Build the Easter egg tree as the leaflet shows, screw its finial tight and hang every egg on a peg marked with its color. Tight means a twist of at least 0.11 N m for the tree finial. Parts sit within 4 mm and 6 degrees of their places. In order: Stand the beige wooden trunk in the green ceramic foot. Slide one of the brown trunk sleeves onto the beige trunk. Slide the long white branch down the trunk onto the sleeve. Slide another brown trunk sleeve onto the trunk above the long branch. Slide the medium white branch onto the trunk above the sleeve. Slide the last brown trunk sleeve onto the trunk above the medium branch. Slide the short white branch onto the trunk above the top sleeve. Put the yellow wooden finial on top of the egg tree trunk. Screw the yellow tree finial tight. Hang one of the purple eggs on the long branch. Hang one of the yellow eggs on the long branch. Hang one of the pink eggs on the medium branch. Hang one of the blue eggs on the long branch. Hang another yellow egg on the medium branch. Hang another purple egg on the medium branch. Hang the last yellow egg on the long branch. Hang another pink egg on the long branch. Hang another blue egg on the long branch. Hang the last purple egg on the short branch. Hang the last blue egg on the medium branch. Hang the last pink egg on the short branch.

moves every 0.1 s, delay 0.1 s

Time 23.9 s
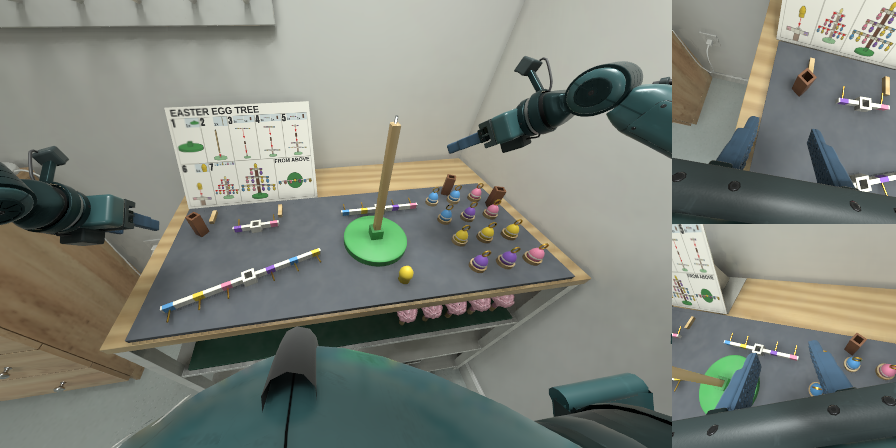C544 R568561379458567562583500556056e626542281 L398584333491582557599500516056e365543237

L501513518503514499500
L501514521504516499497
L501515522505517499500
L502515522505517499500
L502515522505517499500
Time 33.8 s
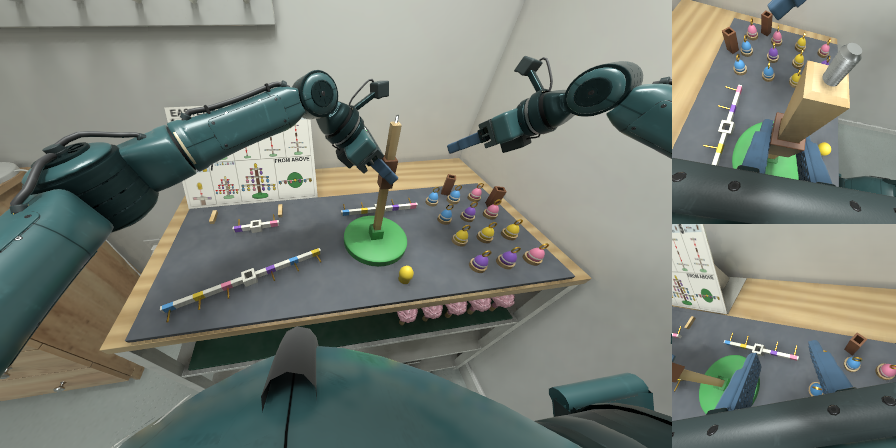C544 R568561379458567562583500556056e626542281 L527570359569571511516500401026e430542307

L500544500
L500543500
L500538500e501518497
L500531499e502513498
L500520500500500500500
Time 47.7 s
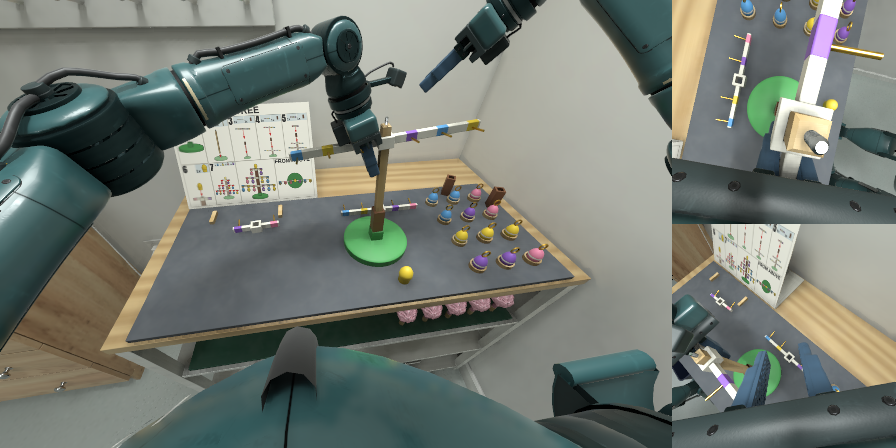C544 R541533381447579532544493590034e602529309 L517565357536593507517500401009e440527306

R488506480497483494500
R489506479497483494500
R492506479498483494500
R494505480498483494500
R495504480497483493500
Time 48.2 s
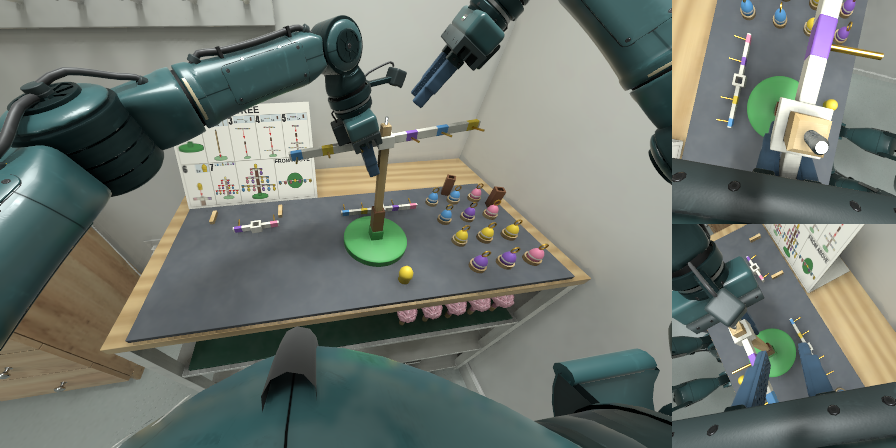C544 R535536369450586511512494599034e599528311 L517565357536593507517500401009e440527306

R496504482497484494500
R497503486498487495500
R498502490499491497500
R499501495
hold
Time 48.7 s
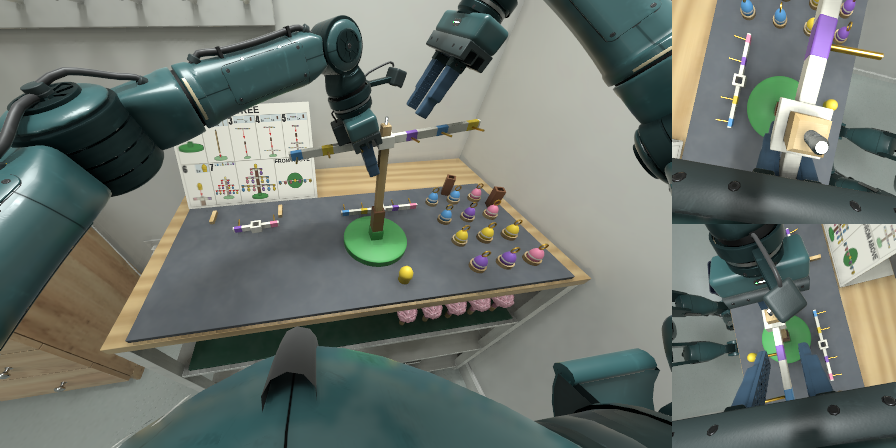C544 R533537360457590496485498599034e595527313 L517565357536593507517500401009e440527306

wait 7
R499500500
hold
hold
R498502500
R495509498499500500500
R491516497e503505499
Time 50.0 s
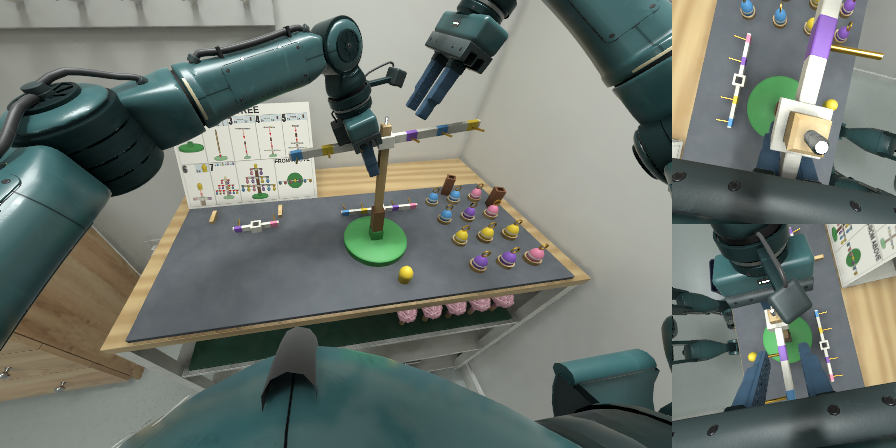C544 R533538360457590495485498599034e595528313 L517565357536593507517500401009e440527306

R490519497499501501500
R491518497499501501500
R491517498
R492513499
R495508500
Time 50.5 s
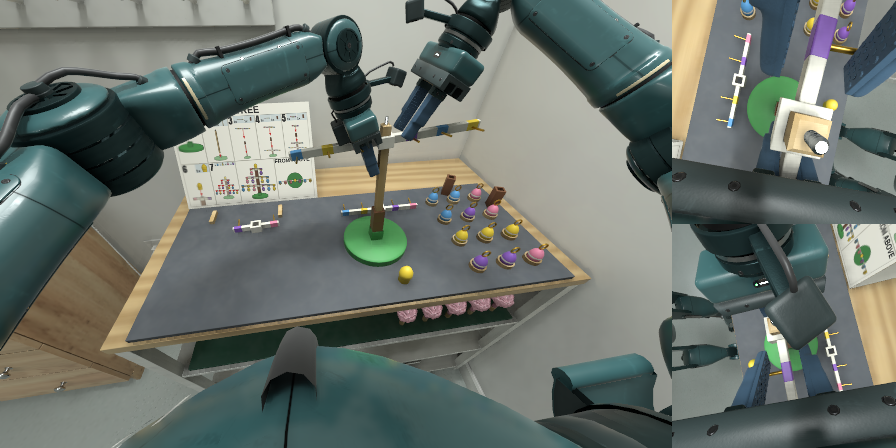C544 R528547358457590494486500599034e597532313 L517565357536593507517500401009e440527306

hold
hold
R500500500500500500466
hold
hold
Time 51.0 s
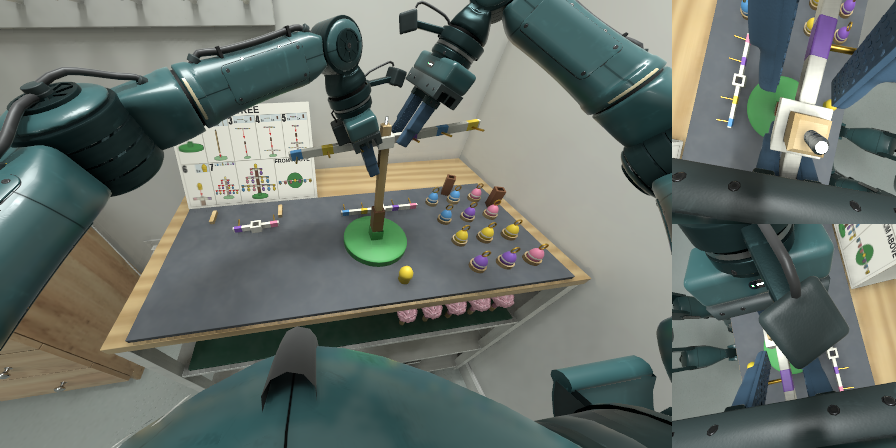C544 R527549358457590494486499599029e597532313 L517565357536593507517500401009e440527306

hold
hold
hold
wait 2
L500500500501500498519
hold
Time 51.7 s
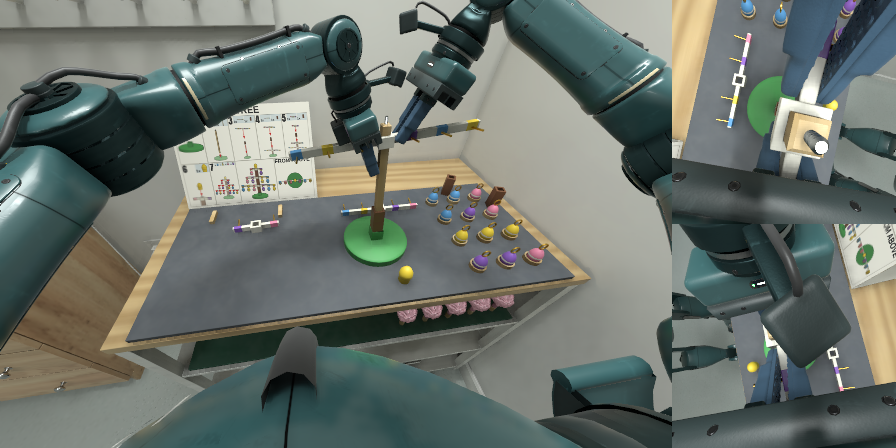C544 R527549358457590494485500599009e597533313 L517565357536593507517500401009e440527306

hold
hold
hold
hold
L501498497
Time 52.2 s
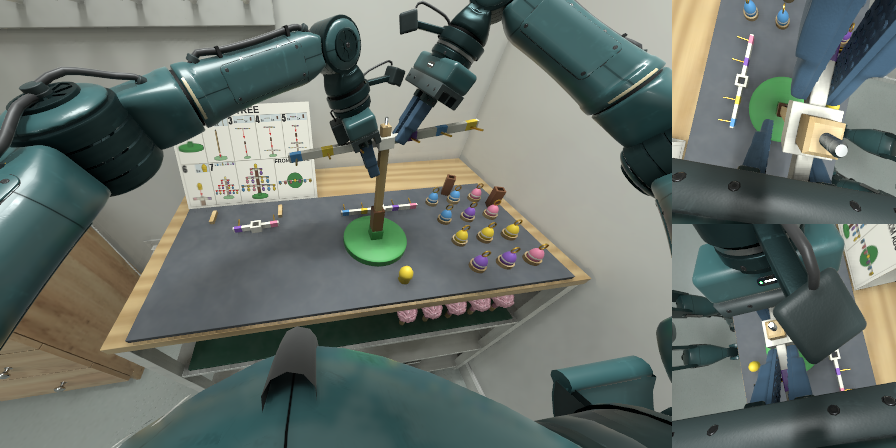C544 R527549358456590493484500599009e597533313 L516565358536593507517501402026e440527306

L499492497
L496483496
L492473496
L489465495
L487460496e492479495
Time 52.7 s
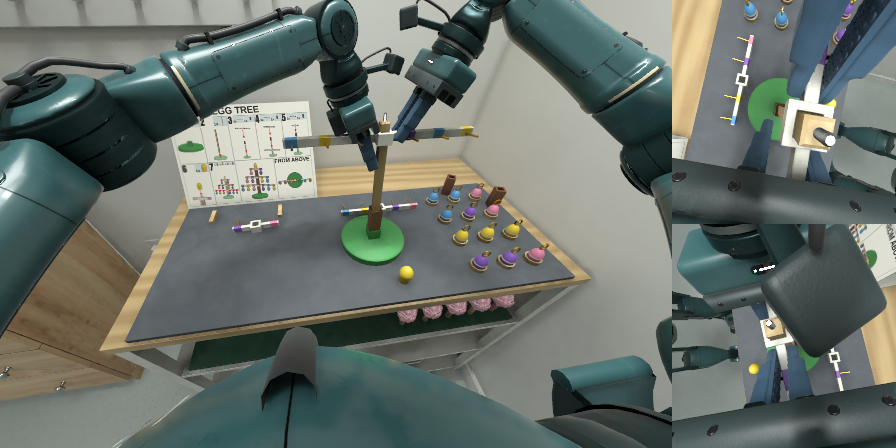C544 R526548357455589492483500599010e597532313 L515559357536593507517500401026e439525306

L486460497
L488469498
L491473498
L493478499
L495486499
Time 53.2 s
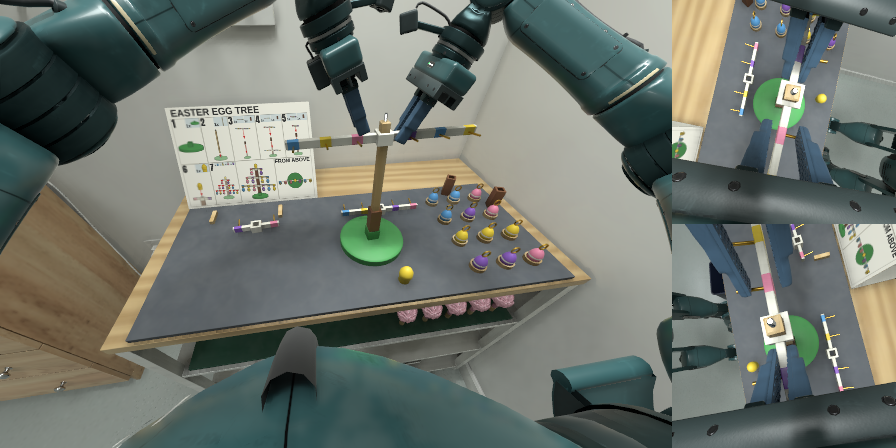C544 R527549358457590494486499599009e597533313 L509541356538592507517501401028e436516303

hold
hold
hold
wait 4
R500501500
R501503500
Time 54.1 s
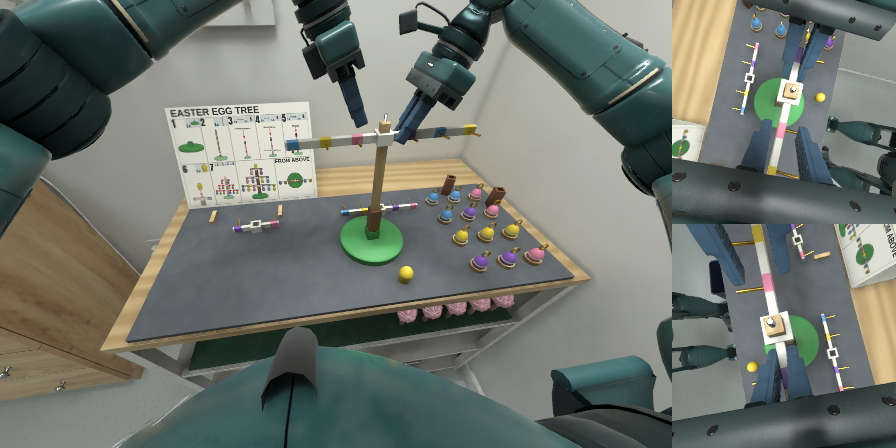C544 R527549358457590494485499599009e597533313 L508539356538592507517501401028e436515303

R502505500499499501500
R502506501
R502505501500500501500
R502505501 L500499500
R502505500500499501500
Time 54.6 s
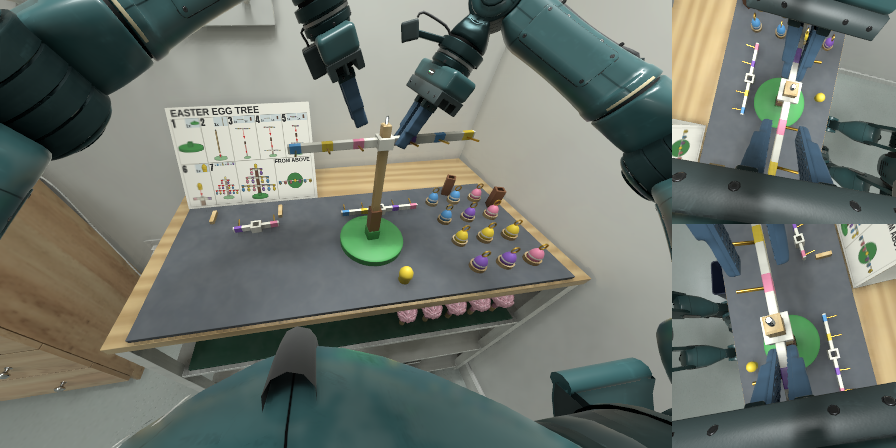C544 R528552359456589493485500599009e598534313 L508539356538592507517501401028e437515303

R501505500
R501505501
R501504501500500501500
hold
hold
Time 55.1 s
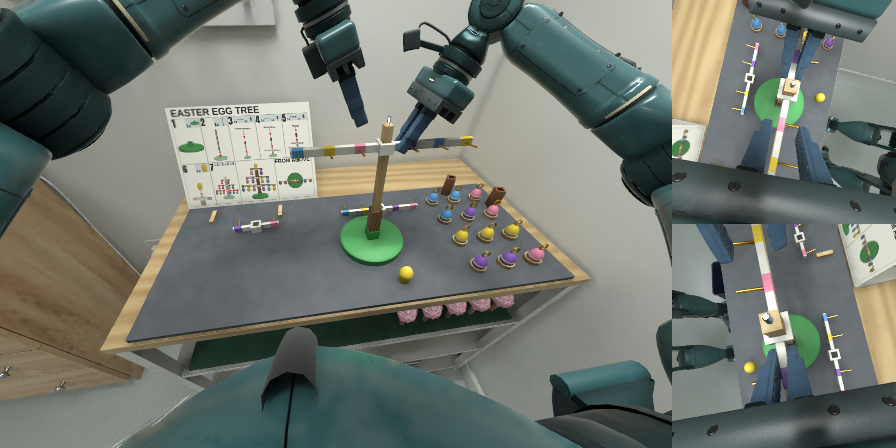C544 R528554359454589493484500599009e599536312 L508539356538592507517501401028e437515303

hold
R500511500
R501522500
R501530500
R500531500
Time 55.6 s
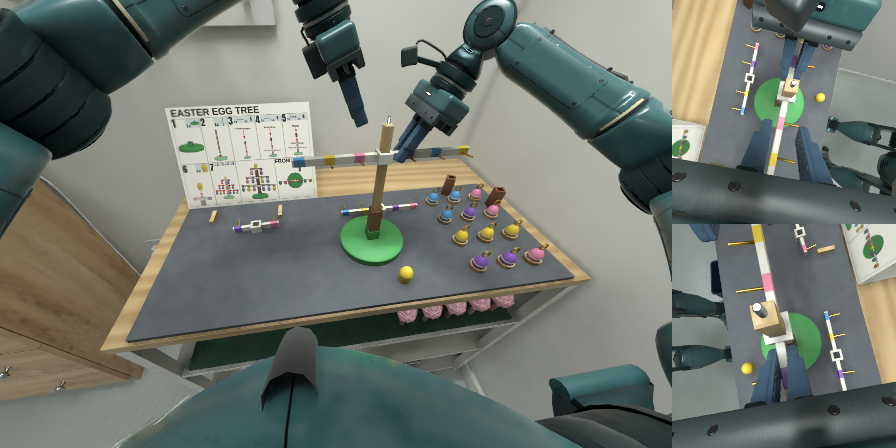C544 R529561359454589493484500599009e600538311 L508539356538592507517501401028e437515302

R500533500e506510496
R500532500
R501533500
R500533500
R500530501
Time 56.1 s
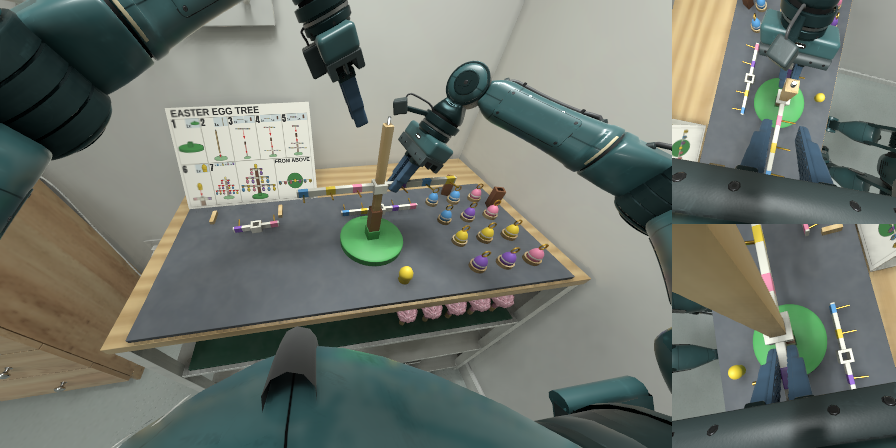C544 R529579359454589493484500599009e603545309 L508539356538592507517501401028e437515303

R500526501
R500518500
R500512499
R500505500
R500501500500500500519
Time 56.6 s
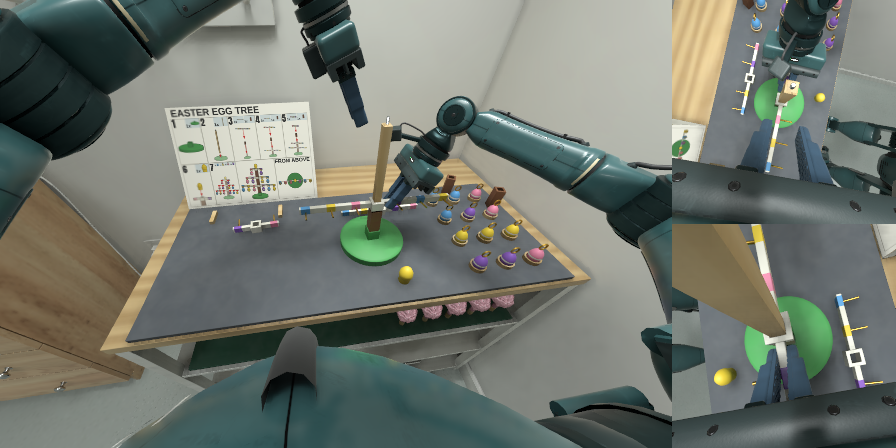C544 R529590359455589493484500599009e604550308 L508539356538592507517501401028e437515303

R500500500
hold
hold
hold
hold
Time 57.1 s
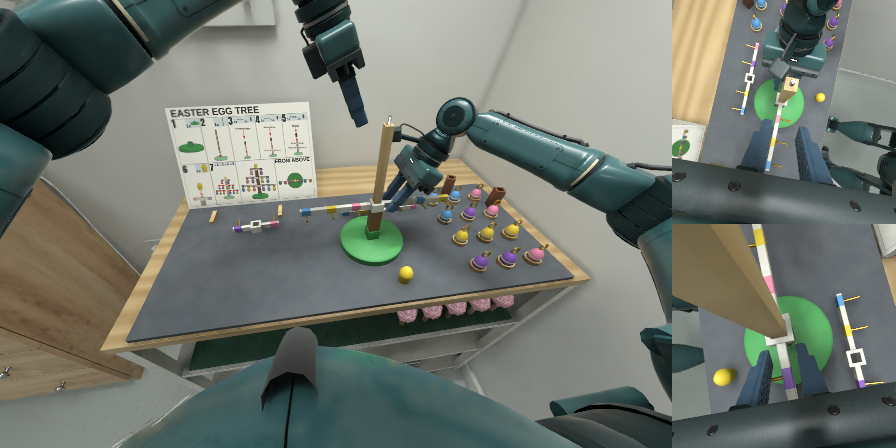C544 R529590359454589493484500599028e604550308 L508539356538592507517501401028e437515303

hold
R509491502 L489505498500495499500
R519482503 L476510496501490499500
R527476505501502500500 L464515494502486499500e451504492
R530476506501505500500e513488489 L458517493502483498500e446504487
R527483506501509501500e514490487 L456518492502482498500
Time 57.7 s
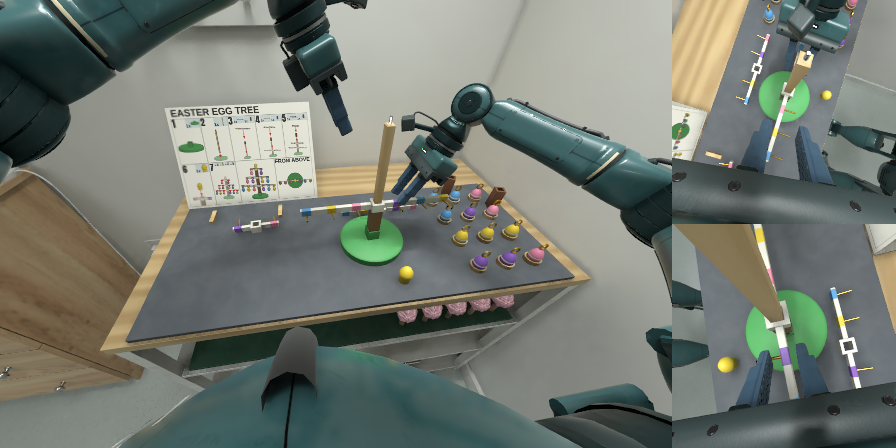C544 R536583360454589494485499599028e607548306 L499542354538592514530502405028e423516301

R521492506501512501500 L456518492502482499500
R520497507502514502500 L456519493501482499500
R521497508502517502500 L455519493501482498500
R522497508502518502500 L455518492502482498500
R522498509503518502500 L455518492502482499528
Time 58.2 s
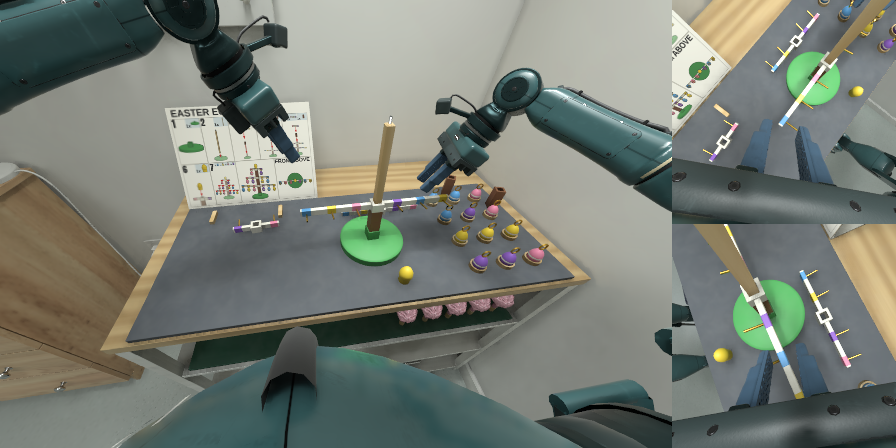C544 R549578364452587507509496600028e614545298 L474553350533589530561504421028e397521290

R522498509503518502500 L455518492502482499500e468507471
R523498509502518502500 L455518492502482498500e470507469
R523499509502517503500 L455518492502482498500
R523500509503517503500 L454519492501482499500
R523502509503518502500 L455518492501482499500
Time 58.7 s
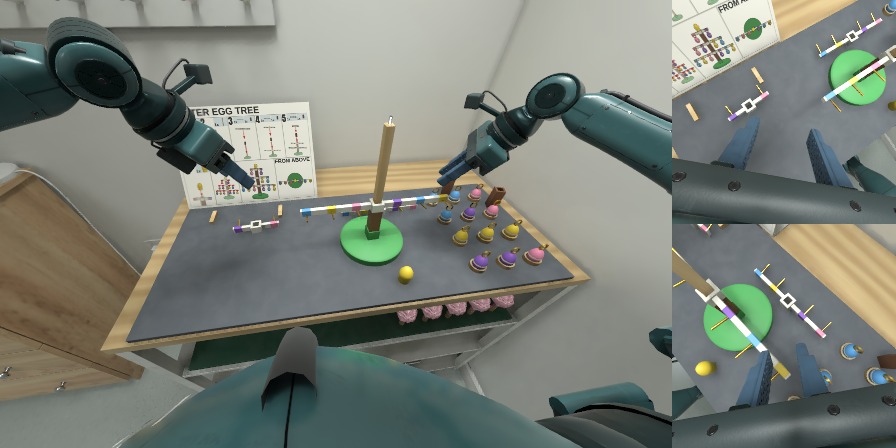C544 R561577369454585528542493591028e621545289 L449563345523587544584505447056e379527273

R525502510502518502500 L455518492502481498500
R524503510502518502500 L455518492502482498500
R524505511502518502500 L454518492502482499500
R525507511502518502500 L454518492502481499500
R526508512503518502510 L454518491502481499500
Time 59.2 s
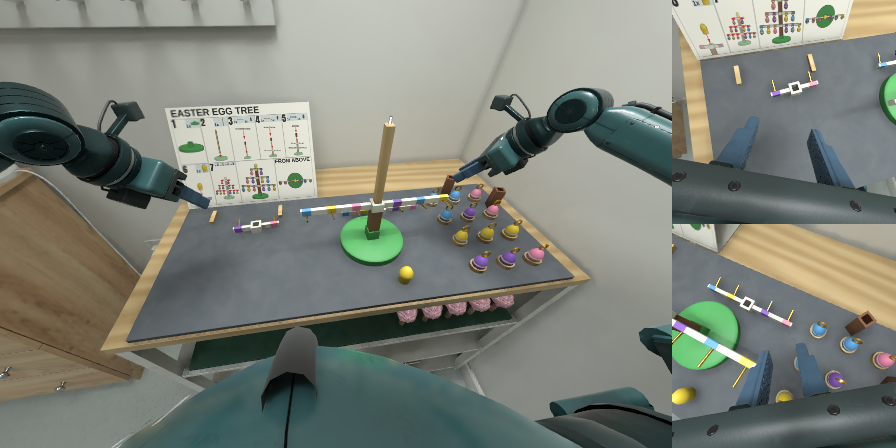C544 R574579375464581545570491571028e625545282 L424573340509584553598503479056e369534255

R525509511503518502500 L455519491502482498500
R525510511502518502500 L457518491502483498500
R527510511502518502500 L464514493502486499500
R527511510503517502500 L475509495501490500500
R527511509503518502500 L487505497500494500500
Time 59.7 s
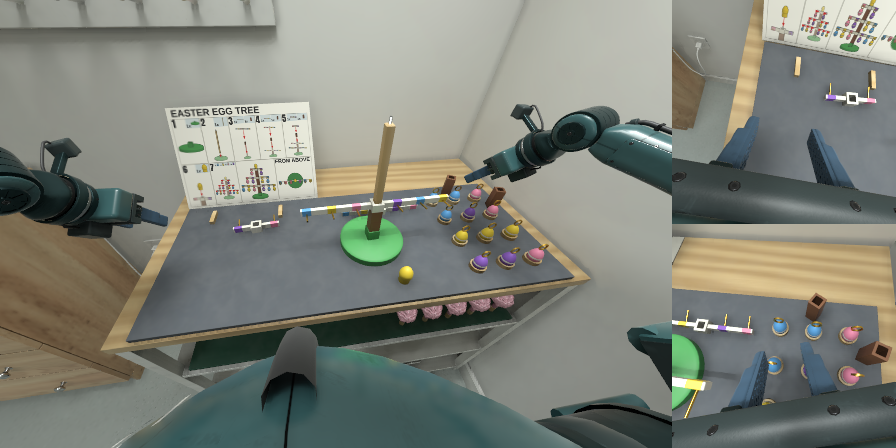C544 R588584381479578559590492543038e627545279 L401582335494582557599500511056e365540239

R528511508502518502500 L496502499500498500500
R528511508502518502500
R528511508503518502500
R528511507503518502500
R529512506502518503500
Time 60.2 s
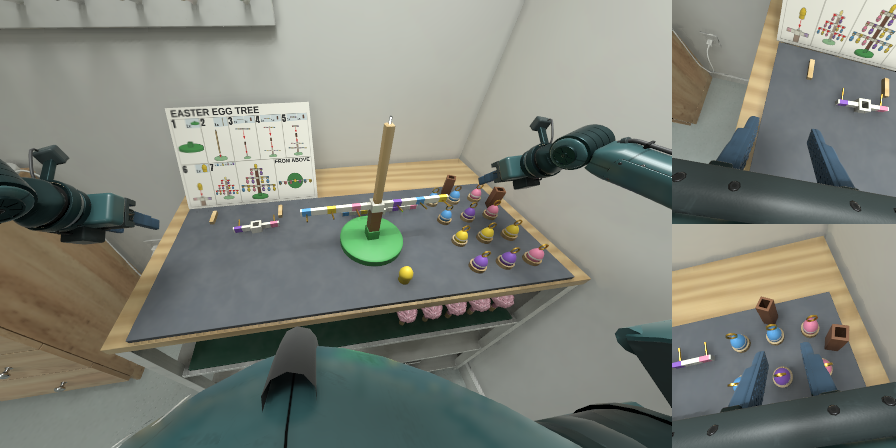C544 R603590386497574567599495510038e627547278 L398583334491582557599500516056e365540238

R528512506502517503500
R527511506502517502500e499500503
R522509504502514501500 Le501497500
R515505503502510501500
R508504501
